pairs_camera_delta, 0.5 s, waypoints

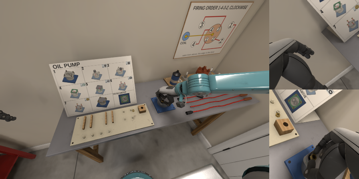R 164 72 525, 1 72 70, -60 -55 58, 8, tips 17 30 106, 18 64 108, 6 43 74. L -473 154 313, 0 71 70, 25 68 -69, 96, tips 15 12 123, 21 -106 124, 4 -106 125. Base. Head -14 44. Camera 480, 0 -71 -70

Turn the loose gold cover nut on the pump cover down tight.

R: position x=-2 y=-2 z=+1 rotation rx=-0.2 ry=-28.1 rz=-27.2 grip=+1 thumb thumb_x=+0 thumb_y=+0 thumb_z=+0 index index_x=+0 index_y=+0 index_z=+0 middle middle_x=+0 middle_y=+0 middle_z=+0 | L: position x=+0 y=+0 z=+1 rotation rx=-0.1 ry=+0.0 rz=+0.0 | base forward=+0 left=+0 turn_left=+0.0
